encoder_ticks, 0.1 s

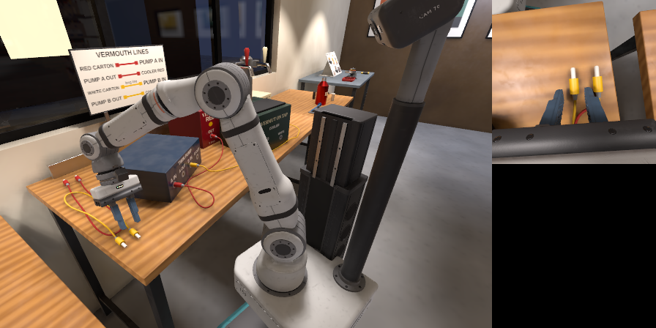R joints 51 17 103 13 77 -159, 366 -306 40, 0 35 -94, 97 21 8, 30. Torso joints 310. Base. Camera 443 285 507, -57 -66 -49, -76 65 0
2634,2241,3221,2197,2921,234,30,310,0,0,2048

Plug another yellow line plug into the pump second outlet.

2629,2239,3232,2195,2905,244,30,310,0,0,2048
